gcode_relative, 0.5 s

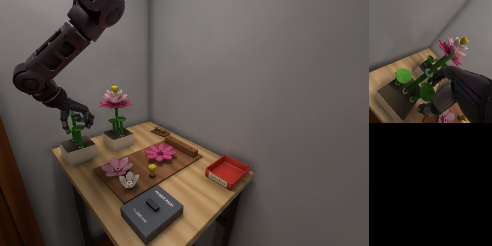R 419 -11 130, 1 -1 -100, 84 -54 1, 50, tips 13 8 105, 20 71 105, 5 70 105, -8 34 49, -18 34 44. Base. Camera -127 -368 402, 92 0 -38, 3 -100 7

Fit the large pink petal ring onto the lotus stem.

G91 G1 X-0.5 Y-2.2 Z15.2 A0.1 B0.0 C0.8 S32.3
M100 (thumb) -0.1 8.1 0.0
M100 (index) 0.0 -7.5 0.0
M100 (middle) 0.0 -6.7 0.0
M100 (ring) -0.1 0.4 4.4
M100 (little) 0.0 -0.9 4.2
